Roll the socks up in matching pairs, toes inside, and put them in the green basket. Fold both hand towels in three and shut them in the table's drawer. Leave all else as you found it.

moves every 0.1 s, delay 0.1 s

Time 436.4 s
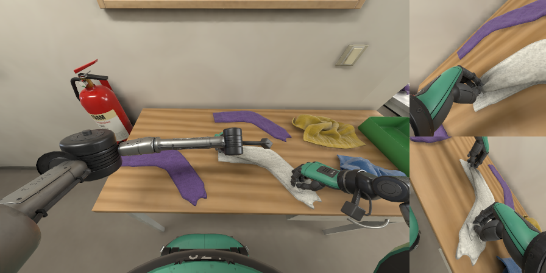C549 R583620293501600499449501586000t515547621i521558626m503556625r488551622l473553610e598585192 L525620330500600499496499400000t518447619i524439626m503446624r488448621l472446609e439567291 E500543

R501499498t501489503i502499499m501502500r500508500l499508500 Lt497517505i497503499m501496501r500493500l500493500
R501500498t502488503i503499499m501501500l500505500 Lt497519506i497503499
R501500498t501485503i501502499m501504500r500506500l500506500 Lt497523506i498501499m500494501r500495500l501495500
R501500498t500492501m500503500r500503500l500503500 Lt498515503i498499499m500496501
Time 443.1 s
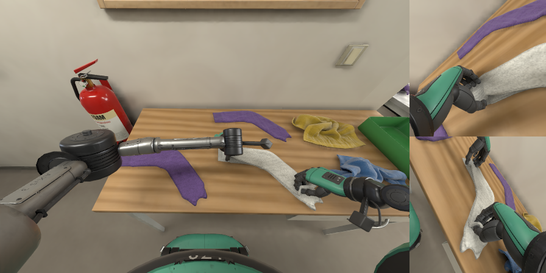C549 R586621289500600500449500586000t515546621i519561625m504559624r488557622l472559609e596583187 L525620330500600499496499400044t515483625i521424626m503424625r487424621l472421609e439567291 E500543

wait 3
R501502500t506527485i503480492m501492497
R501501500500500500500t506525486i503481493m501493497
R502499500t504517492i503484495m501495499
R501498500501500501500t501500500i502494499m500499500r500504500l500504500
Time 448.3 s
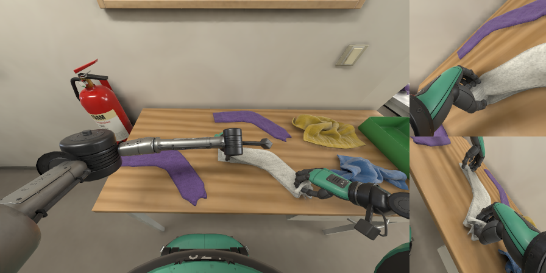C549 R586622290494599510449489585001t517547618i520562623m504564623r488566622l472568609e591584185 L525620330500600499496499400044t515483625i521424625m504424625r487424621l472421609e439567291 E500543

R499503502t499496503i500496500
R499503502t499491503i500500501m500501501r500501500l500501500
Rt499488504i501504501m500502501
R500503501t499487504m500502502r500503499l501503500
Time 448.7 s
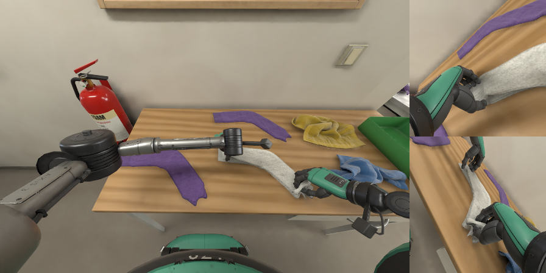C549 R586622291494599510449488585006t516541621i520559624m504563624r488563622l472565609e592585185 L525620330500600499496499400044t515483625i521424625m504423625r487424621l472421609e439567292 E500543

R500503501t499492503i500503501m500502501r500497499l501497500
R500504501t500500501i500498500m500499500r500495500l500495500
R500504501t501511497i499491498m500497499
R500503501t502522490i499486495m500493497 Li501499500m501500500
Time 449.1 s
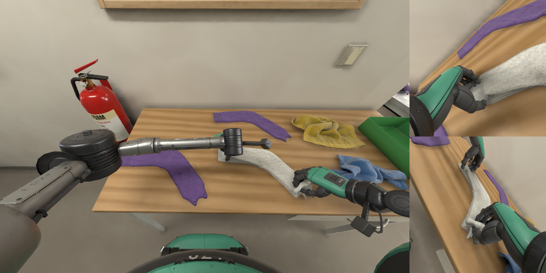C549 R586622292495599510449488585008t516539622i521561625m504563624r488560622l472562609e592585186 L525620330500600499496499400044t515483625i521424625m504423625r487424621l472421609e439567292 E500543

Rt504528485i499482493m501491497r500498500l500498500
R500503501m501492497
Rt504527484i500481492m501492497r500498500l500498500
Rt504528484i500479492m500492497r500498500l500498500
Rt504528483i499479491m500491497r500498500 Lm499501500
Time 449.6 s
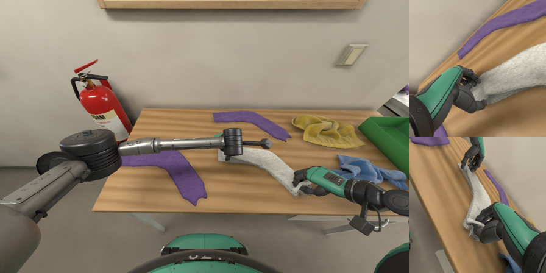C549 R586622292494599510449488585000t516545620i521559624m505559623r488557622l472559609e592585186 L525620330500600499496499400045t515483625i522423625m505423625r487424621l472421609e439567292 E500543

R499503500t504528483r500498500l500498500
Rt504529483i499478491m500491497r500498500 Li499500500
hold
Ri504477491l501499500
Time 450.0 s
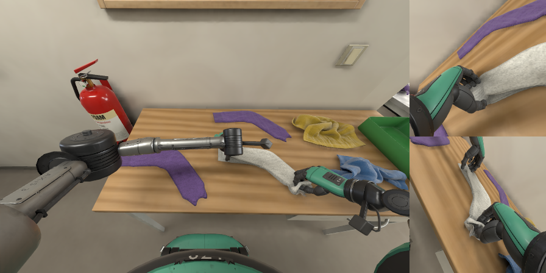C549 R585622292494599510449488585000t513545620i516560625m503557624r488555622l472557609e592585186 L525620330500600499496499400044t515483625i521424625m504424625r487424621l472421609e439567292 E500543

Rt507530482i504476490m501491496r500499500l501498500
Lm500500501
Rt505530482r500499500l500499500
Rr500499500
hold
Rm501491496 Lm500499500
Li501500501
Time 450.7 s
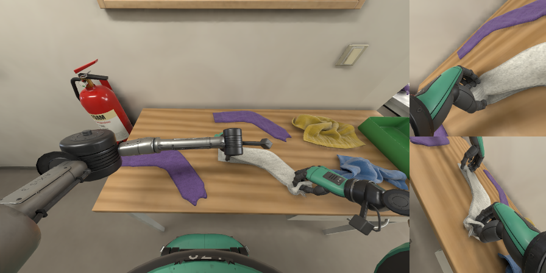C549 R585622292494599511449488585000t515546621i520560625m503557624r488553622l473555609e592585186 L525620330500600499496499400044t515483625i521424626m504424626r487424621l472421609e439567292 E500543

Rt505530482
hold
Lm501500500
Rl500499500 Li500500499m501500499
Rr500499500
hold
Ri499475489
R500501499 L500497500i499500500
R500497499497500499500 L500492500501501500500m499499500
R499492500496500499500t504530481m501490496 L500487500502502500500
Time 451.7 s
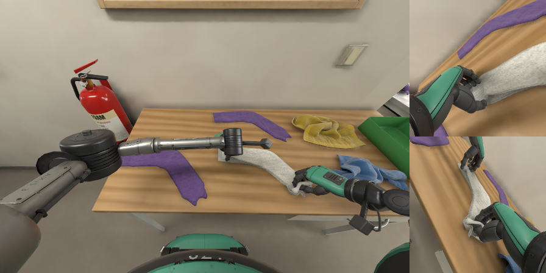C549 R585621292494599510449488585000t516546621i522559625m503556624r488552622l473554609e592585186 L525620330500600499496499400044t515483625i521424625m505424625r487424621l472421609e439567291 E500543

R499487502496500498500 L500483500503502500500m500500501
R498486504495500497500 L499483499503503499500
R497487505494500497500t504531481i496475489 L499486498504505499500m500501500
R496489506493500497500 L499489495506508499500
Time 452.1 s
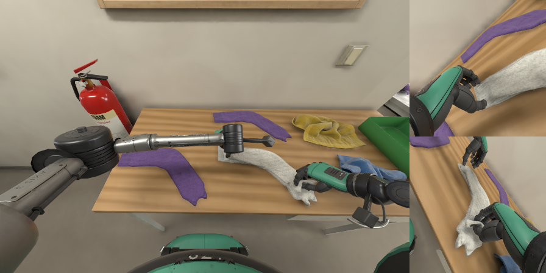C549 R585617293497600504449495586000t516546621i523559626m503555624r488552622l473554609e597584190 L525613330501600503493503400044t515483625i521424625m504423626r487424621l472421609e437565292 E500543

R495490508492499496500r500499500l500499500 L498491491507509498500
R494491509492499495500i496474489m502491496 L497492487508510498500
R494492510492500495500 L497493484508511498500e482495498
R493494510492500496500t504532480i496474488r500499500l500499500 L497495483508511498500
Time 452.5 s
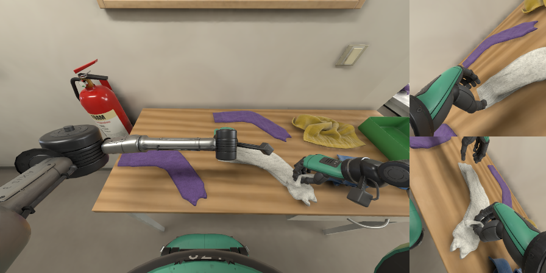C549 R583613295503600493448508585000t516546621i523559626m503555624r488551622l472553609e606583199 L524609327504599513480514403044t515483625i521424625m504424625r487424621l472421609e431563291 E500543

R494496510492500495500i496474488m501490495 L497497483508510498500
R494498510493500495500 L496498484508510498500
R495499509493500496500 L496500484507510497500
R495501508493500496500 L496501484507511496500
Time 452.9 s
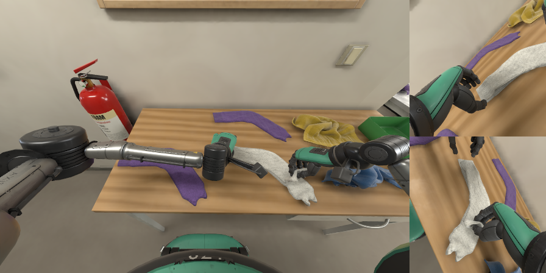C549 R581611299511598481450522584000t517546621i524559626m505555625r488551622l472553609e614579212 L523607320510596525466527410044t515483625i521424625m504424625r487424621l472421609e424563290 E500543

R495502508493500496500i495474488 L496501484507511495500
R494502509494500496500 L495501484507510495500
R495502508494500496500 L495500484507510495500e481499490
R495503508493501496500 L496501485507510496500e482498490
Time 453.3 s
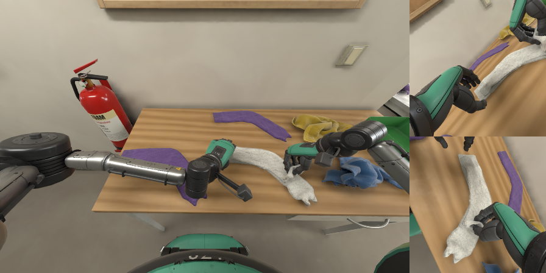C549 R579612303517594471451534581000t517546621i523559626m505555625r488551622l472552609e618575224 L521607314520592533455539420044t515483625i521424625m504424625r487424621l472421609e415564285 E500543

R495504508493501496500 L496501486507510496500e482500489
R496504508494500496500e498499523 L496501486507511495500e481501487
R495505508494500497500e496502522 L496502488507511494500e481501486
R495506508494500497500 L496502489506510494500
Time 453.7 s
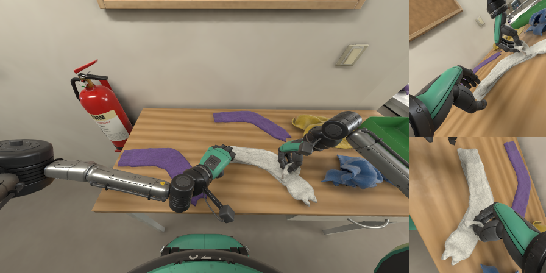C549 R577613306522589461454545577000t517546621i523559626m505555625r488551622l472552609e618574234 L520608308532586539446550432044t515483625i521424625m504424625r487424621l472421609e407564281 E500543

R495507507495500497500 L496503490505509495500
R497506506496500497500 L497503492504507496500
R498505504497500498500 L498502495503506497500
R498503502498500499500 L499502497501504498500
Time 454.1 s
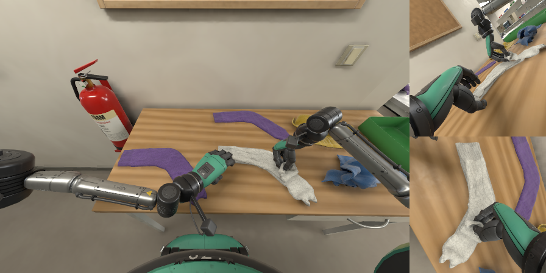C549 R576616308526585454457553573000t517546621i523559626m505555625r488551622l472552609e615576242 L519608304543580541442560445044t515483625i521424625m504424625r487424621l472421609e401564275 E500543

L499501499
L500500499500500499500
hold
L500500500
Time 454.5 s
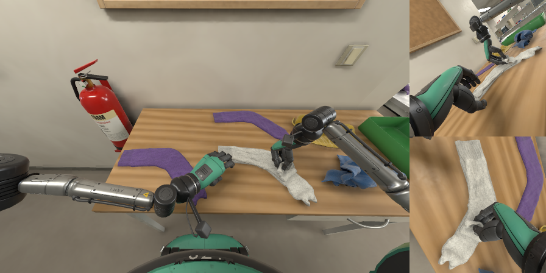C549 R575617309527584453457555572000t517546621i523559626m505555625r488551622l472552609e614577244 L519609303546579541441561447044t515483625i521424625m504424625r487424621l472421609e399565273 E500543

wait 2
Rt504532480m500490495
Rt502523487i497479491m500493496r500502500l500502500
R500500500501500500500t500505498i497491496m500499499r500506500l500506500
R500499500t498491503i497498499m500503501r500507500
R500499500501500500500t498485503i497502499m500507501r500509500l500506500
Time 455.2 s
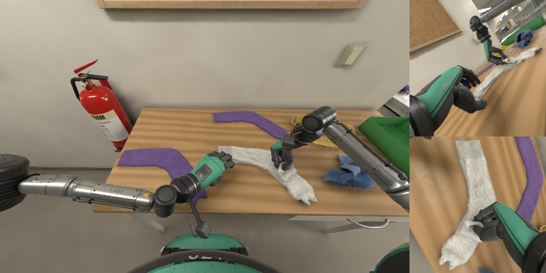C549 R575617309527584453457554572000t517546622i524559626m504555625r488553622l472555609e614577243 L519609303546579541441562447044t515483625i521424625m504424625r487424621l472421609e399565273 E500543

R500499500501499501500t499488502i498500499m500504500r500504500l500504500
R500499500502499501500t500489501i499506500m500507500r500506500l500507500
Rt500498500i500502500m500501500r500502500l500504500
R500499500t500496500i501506500m500505500r500506500l500507500
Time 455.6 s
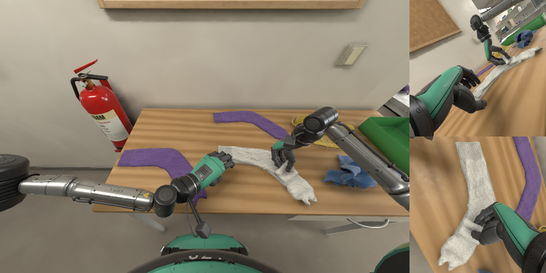C549 R575616309527585455456552573015t515531625i520560625m504562625r488561622l472562609e615577242 L519609303546579541441562447044t515483625i521424625m504424625r487424621l472421609e399565273 E500543

R500498500501500501500t500499500i500502500m500502500r500503500l500503500
R500497500502500501500t500495500i500506500m500506500r500506500l500506500
R500496500503500502500t500498500i500502500m500502500r500502500l500502500
R499486501506500503500t500495500i500505500m500504500r500505500l500505500
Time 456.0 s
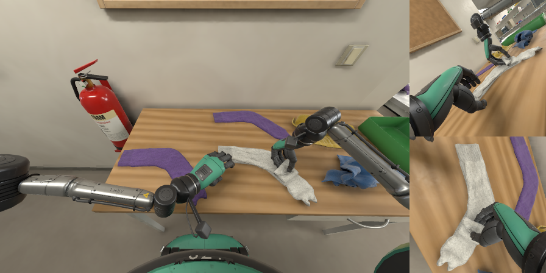C549 R575616309526586457456551574023t515528625i521566625m504566625r488567622l472568609e615576241 L519609303546579541441562447044t515483625i521424625m504424625r487424621l472421609e399565273 E500543

R499478502508500504500t500498500i500502500m500501500r500502500l500502500
R500478501509500505500t500496500i500504500m500504500r500504500l500504500
R501484498509500506500t500498500i500502500m500502500r500502500l500502500
R506491490509500506500t500496500i500503500m500503500r500503500l500503500
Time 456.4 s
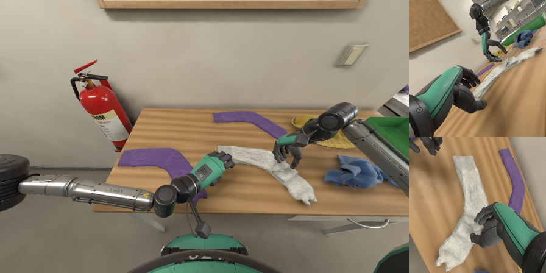C549 R575609310521592466453540579031t515524625i521570625m504570625r487571622l472573609e618574237 L519609303546579541441562447044t515483625i521424625m504424625r487424621l472421609e399565273 E500543

R510495483510500506500t500498500
R512497477510500507500t500497500i500503500m500503500r500502500l500503500
R515498475510500506500r500502500
R516500476509500505500
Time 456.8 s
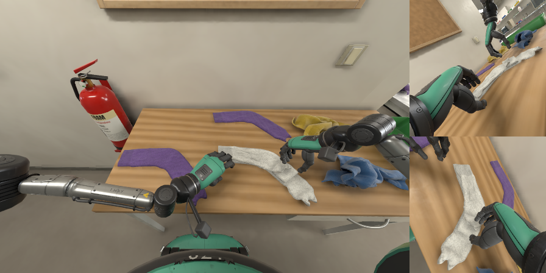C549 R578606304511597481450522584038t515521624i521573625m504573625r487574622l472576609e619573220 L519609303546579541441562447044t515483625i521424625m504424625r487424621l472421609e399565273 E500543

R514502479508500504500
R512506481507500504500
R511510482506500504500
R510513484505500503500
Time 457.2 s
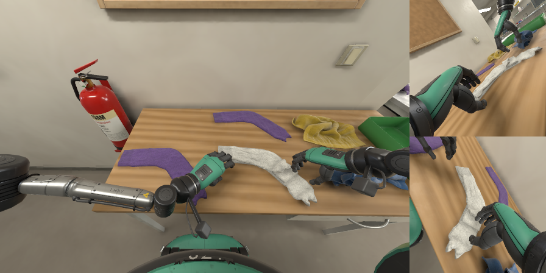C549 R583607296504600494449507586040t515520624i521575625m504574625r487575622l472577609e609579200 L519609303546579541441562447044t515483625i521424625m504424625r487424621l472421609e399565273 E500543

R508513486505500503500
R507511489504500502500
R505508492503500501500
R502505496501500501500
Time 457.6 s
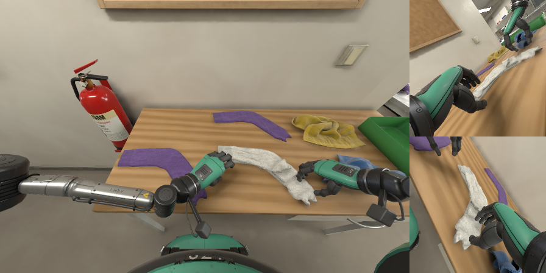C549 R587612290500600502449498586040t515520624i521575625m504574625r487575622l472577609e599581189 L519609303546579541441562447044t515483625i521424625m504424625r487424621l472421609e399565273 E500543

hold
hold
hold
R500504499
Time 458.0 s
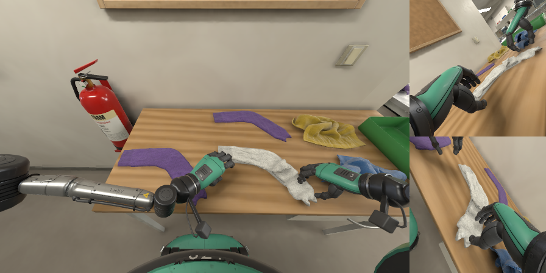C549 R587613289499600503449497586040t515520624i521575625m504574625r487575622l472577609e598582187 L519609303546579541441562447044t515483625i521424625m504424625r487424621l472421609e399565273 E500543

R500508497501500500500
R500510496501500501500
R500510496501500501500
R500510496
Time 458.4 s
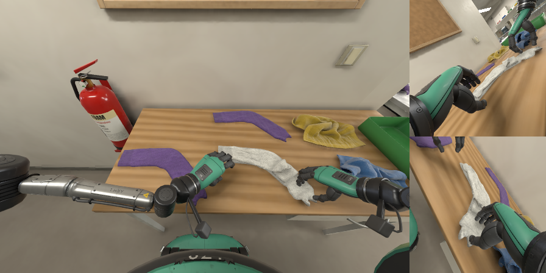C549 R587617288498600504449496586040t515520624i521575625m504574625r487575622l472577609e596582185 L519609303546579541441562447044t515483625i521424625m504424625r487424621l472421609e399565273 E500543

R500510497501500500500
R500506498
hold
hold
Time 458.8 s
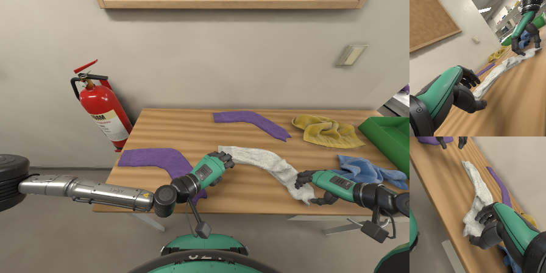C549 R587620287498600505449495586040t515520624i521575625m504574625r487575622l472577609e594582183 L519609303546579541441562447044t515483625i521424625m504424625r487424621l472421609e399565273 E500543

hold
R500501500
R500502500
R500503500
R500503500
R500503500
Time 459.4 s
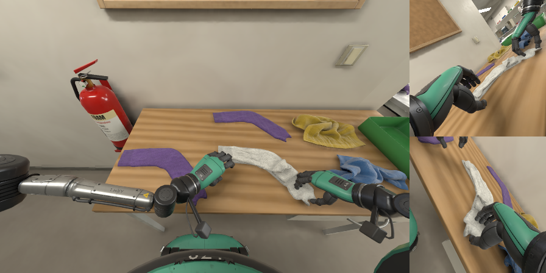C549 R587621287498600505449495586040t515520624i521575625m504574625r487575622l472577609e593582183 L519609303546579541441562447044t515483625i521424625m504424625r487424621l472421609e399565273 E500543

R500502500
R500503500
hold
Rt501500500
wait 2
Rt501502500i500498500m500498500r500498500l500498500
R500502501t501505500m500499500r500494500l500494500
R499502501t501512498i500494499m500497499
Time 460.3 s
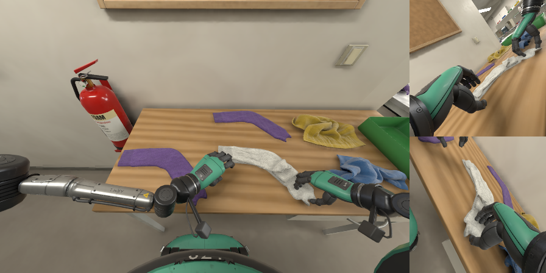C549 R587621287498600504449495586040t515519624i521574625m504573625r487574622l472576609e594582184 L519609303546579541441562447044t515483625i521424625m504424625r487424621l472421609e399565274 E500543

R499503502t502523495i500489498m500494499r500496500
R499502502t503533489i499483496m500490498r500497500l501497500
R499501502t504532486i499482495m500489497r500496500l501496500
R499501501t502517493m500491498r500494500l500494500
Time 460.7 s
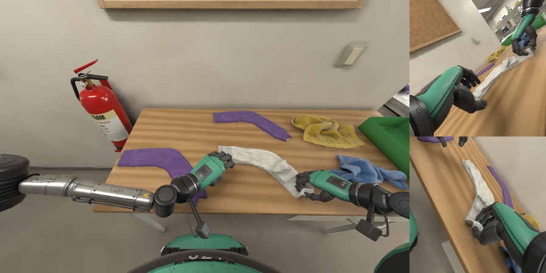C549 R587622288498600505449495586003t517546618i520561623m504565624r487568622l472570609e594582184 L519609303546579541441562447044t515483625i521424625m504424625r487424621l472421609e399565273 E500543

R499501501t501506498i500491498r500494500l500494500
R499502502t500502500i500493498m500497500r500495500l500495500
R499502502t500500501i500494499m500498500r500496500l500496500
R499502502t500499502r500497500
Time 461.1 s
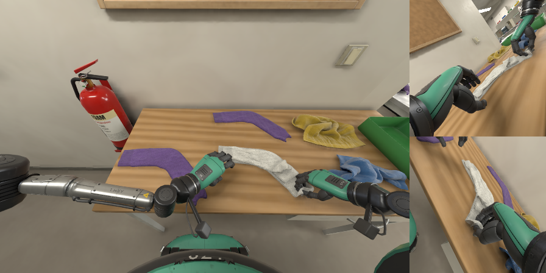C549 R587622289498600505449494586000t516546619i520560623m504561623r487561622l472563610e594583185 L519609303546579541441562447044t515483625i521424625m504424625r487424621l472421609e399565274 E500543

R499502502m500499501l500498500
R499503502t501505499i500495499m500498500r500498500l500498500
R499502502t501511496i500493499m501496500r500498500
R499502502t502515494i500491498l500498500
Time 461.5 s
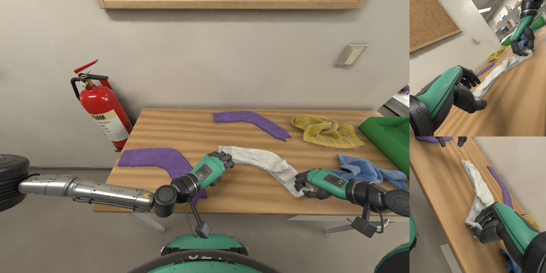C549 R586622289498600505449494586001t516542621i520558623m504559623r487558622l472560610e594583185 L519609303546579541441562447044t515483625i521424625m504424625r487424621l472421609e399565274 E500543

R499503502t502520491i500488496m500494499r500498500
R499503502t503524487i500486494m500493497r500498500l500498500
Rt503525487i499485494m500493497r500498500l500498500
Rt503528485i499483493m501492497r500498500
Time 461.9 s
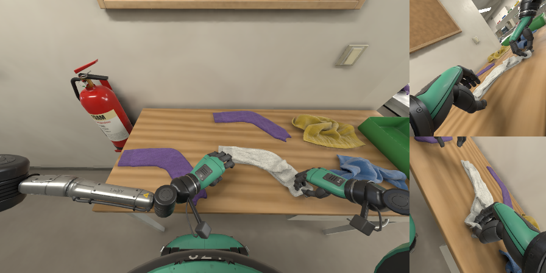C549 R586622290498600505449494586000t517543621i522557624m504557624r487556622l472558610e595583186 L519609303546579541441562447044t515483625i521424625m504424625r487424621l472421609e399565274 E500543

R500502500t504530482i498481492m501491496l500498500
Rt504531482i498480492
Ri500479491m500490496r500499500
Rt506532482i504478491
R500503500t506532481r500498500l500499500
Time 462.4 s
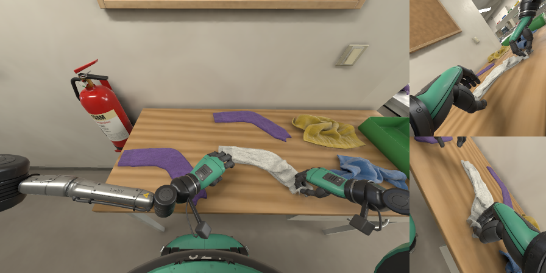C549 R586622290497600505449494586000t515543621i516558625m504556624r487554622l472556610e595583186 L519609303546579541441562447044t515483625i521424625m504424625r487424621l472421609e399565274 E500543

Ri502477490m501490495
Rt505532481m501489495l501499500
hold
Rl500499500
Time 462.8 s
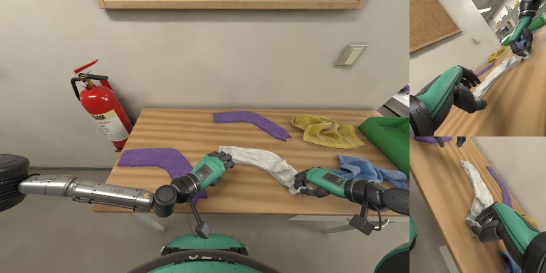C549 R586622290498600505449494586000t517544622i521559625m505556624r487552622l472555610e595583186 L519609303546579541441562447044t515483625i521424625m504424625r487424621l472421609e399565274 E500543

hold
R500503499
R499499499498500500500
R499494500497500499500
R499488502497500499500
R498484504497500498500i498476489r500499500
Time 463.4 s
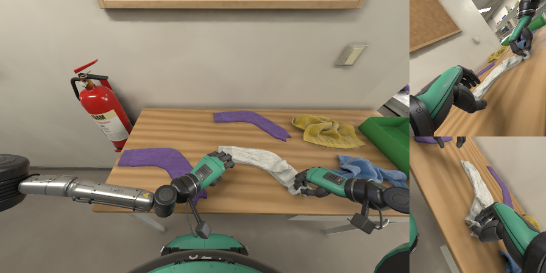C549 R585621290498600503449496586000t518545622i522559625m505555624r487552622l472554610e596583187 L519609303546579541441562447044t515483625i521424625m504424625r487424621l472421609e399565273 E500543

R497483506495500497500
R496484507493500497500
R494485510492499496500
R492487513491499495500
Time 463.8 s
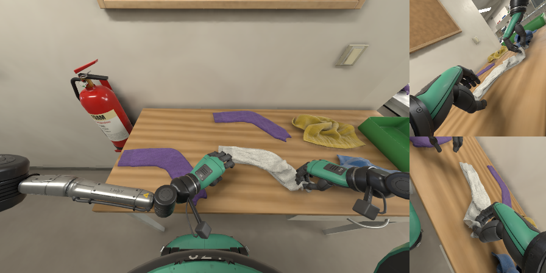C549 R585614292502600496449504586000t517545621i520559625m505555624r487551622l472554610e602582193 L519609303546579541441562447044t515483625i521424625m504424625r487424621l472421609e399565273 E500543

R491490515491500495500
R491493515491500495500
R490496515490500494500
R490500516490500494500
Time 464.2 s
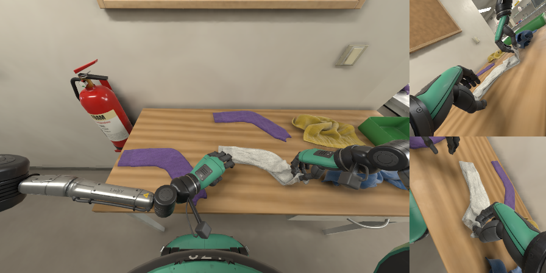C549 R581610297509598483449520584000t517545621i520559625m505555624r487551622l472554610e614578209 L519609303546579541441562447044t515483625i521424625m504424625r487424621l472421609e399565273 E500543

R491502516490500494500
R491503515490501494500
R492505514490501494500
R492506514490500494500
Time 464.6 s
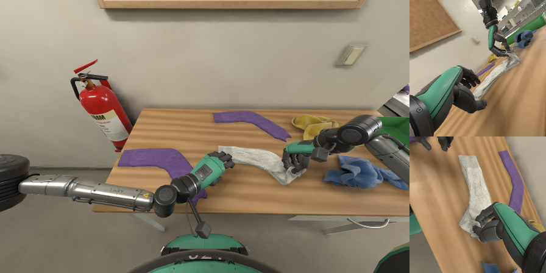C549 R578610303519593467452538579000t517545621i520559625m505555624r487551622l472554610e621570228 L519609303546579541441562447044t515483625i521424625m504424625r487424621l472421609e399565273 E500543

R492507513492500495500
R492507512494500496500
R494507508495500497500
R496505506496500498500
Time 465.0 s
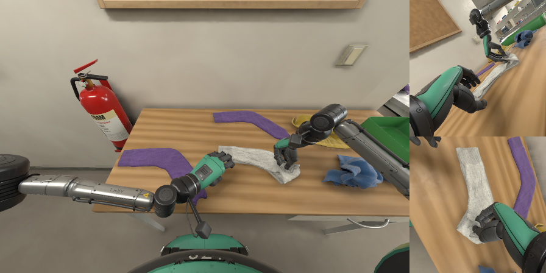C549 R575613308526586455456551574000t517545621i520559625m505555624r487551622l472554610e616574242 L519609303546579541441562447044t515483625i521424625m504424625r487424621l472421609e399565273 E500543

R498503503
hold
hold
hold
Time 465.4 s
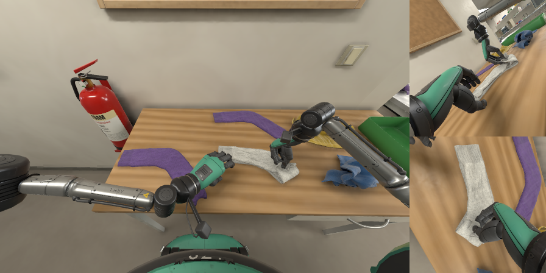C549 R574615310527584452457555572000t517545621i520559625m505555624r487551622l472554610e614576246 L519609303546579541441562447044t515483625i521424625m504424625r487424621l472421609e399565273 E500543

hold
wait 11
Rt502526486i500479492m500492496
Rt502522489i500482493m500493497
R500499500501499500500t500515493i499486495m500495498r500502500l500502500
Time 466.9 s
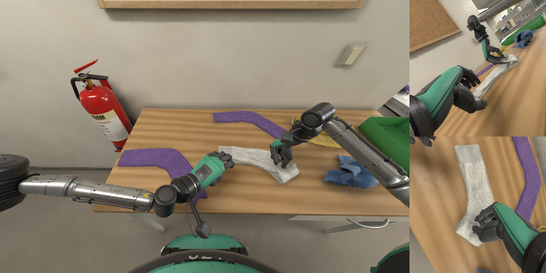C549 R574615310527584453457555572000t518545622i522559626m505555624r487551622l472554610e614576246 L519609303546579541441562447044t515483625i521424625m504424625r487424621l472421609e399565273 E500543

Rt498501500i498494498m499500500r500506500l500505500
R500500500501500500500t498489503i499502500m499506501r500510500l500508500
Rt498489503i500500499m500505501r500506500
R500499500501500501500t498484502i500506500m500509501r500508500l500507500
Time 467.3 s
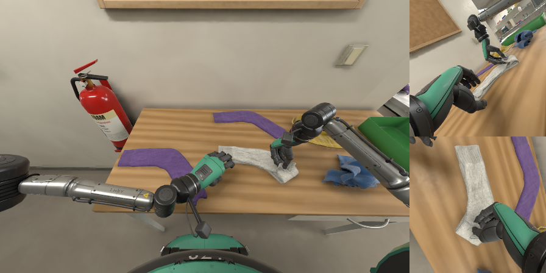C549 R574615310527584454457554572005t516539624i521559625m504558625r487559622l472560610e614575245 L519609303546579541441562447044t515483625i521424625m504424625r487424621l472421609e399565273 E500543

Rt499495500i500502500m500502500r500502500l500502500
R500499499501500500500t500494500i500506501m500505500r500506500l500506500
R499498500502500500500t500500499i500502500m500501500r500502500l500503500
R498493503503500502500t500494500i500507500m500507500r500507500l501508500
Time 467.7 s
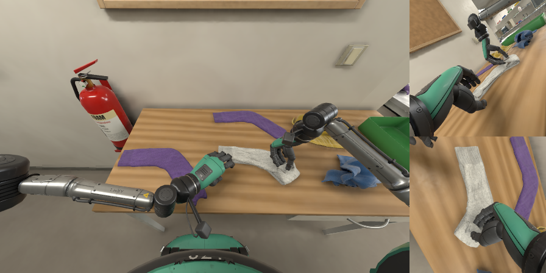C549 R574614310527585455456552573021t515529624i521564626m504564626r487565622l472566610e615575244 L519609303546579541441562447044t515483625i521424625m504424625r487424621l472421609e399565273 E500543

R497487506505500503500t500499500i500501500m500502500r500502500l501502500
R497483506508500504500t500494500i500506500m500506500r500506500l500506500
R498483503510500506500t500498500i500502500m500501500r500502500l500501500
R502486496512500508500t500494500i500506500m500505500r500505500l500505500
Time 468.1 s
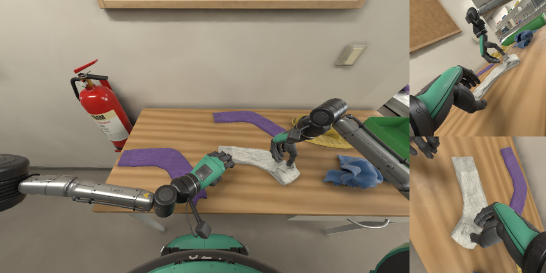C549 R572609313522590463454543578030t515525624i521569626m504570626r487570622l472572610e616574243 L519609303546579541441562447044t515483625i521424625m504424625r487424621l472421609e399565273 E500543

R506490490514500509500t500498500i500502500m500502500r500501500l500502500
R507494486515499509500t500495500i500504500m500505500r500504500l500505500
R507496485515499509500t500498500i500501500m500502500r500502500l500502500
R507500485515500509500t500497500i500503500m500503500r500503500l500503499
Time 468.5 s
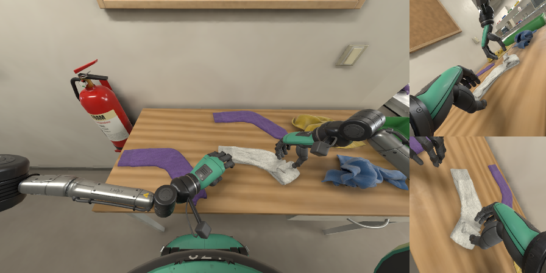C549 R574605309510598484449519584039t515520624i521573626m504574626r487574622l472576610e621570228 L519609303546579541441562447044t515483625i521424625m504424625r487424621l472421609e399565273 E500543

R508505485514500509500
R509509486513500508500t500498500r500502500l500502500
R508511487512501506500i500501500
R506510489509501505500
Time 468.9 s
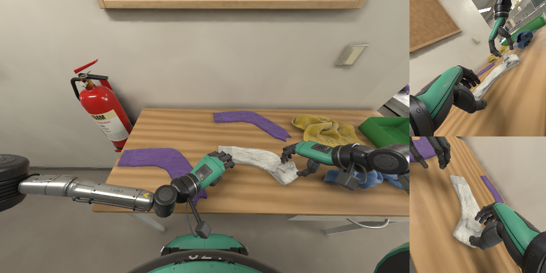C549 R577608304497600505448494585043t514518624i521576626m504576626r487576622l472579609e612578205 L519609303546579541441562447044t515483625i521424625m504424625r487424621l472421609e399565273 E500543

R504508492506500504500
R502505497503500502500
R501502499501500500500
hold
